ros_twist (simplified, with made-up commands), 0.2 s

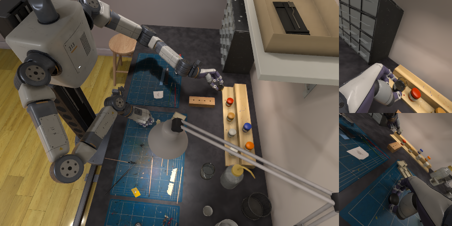R 402 -99 20, 0 1 -100, 96 28 0, 27, tips 15 27 124, 24 68 125, 6 69 125, -10 43 56, -22 42 51. L 752 179 82, 73 -42 -54, -50 -87 0, 13, tips 13 -27 124, 15 -66 125, 7 -45 63, -10 -43 56, -22 -42 51. Base. Camera 657 -608 958, -12 53 -84, 97 23 0

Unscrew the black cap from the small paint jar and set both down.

right_twist: {linear: {x: 0.000, y: 0.003, z: -0.002}, angular: {x: 0.00, y: 0.00, z: 0.00}}
right_gripper: {position: 0.012}
right_thumb: {thumb_x: 0.006, thumb_y: 0.000, thumb_z: 0.000}
right_index: {index_x: 0.000, index_y: 0.000, index_z: 0.000}
right_middle: {middle_x: 0.000, middle_y: 0.000, middle_z: 0.000}
right_ring: {ring_x: 0.000, ring_y: 0.000, ring_z: 0.000}
right_little: {little_x: 0.000, little_y: 0.000, little_z: 0.000}
left_twist: {linear: {x: 0.134, y: 0.050, z: -0.035}, angular: {x: -0.02, y: 0.01, z: 0.51}}
left_gripper: {position: 0.000}
left_thumb: {thumb_x: 0.000, thumb_y: 0.000, thumb_z: 0.000}
left_index: {index_x: 0.000, index_y: 0.000, index_z: 0.000}
left_middle: {middle_x: 0.000, middle_y: 0.000, middle_z: 0.000}
left_ring: {ring_x: 0.000, ring_y: 0.000, ring_z: 0.000}
left_little: {little_x: 0.000, little_y: 0.000, little_z: 0.000}
cmd_vel: {linear: {x: 0.000, y: 0.000}, angular: {z: 0.00}}
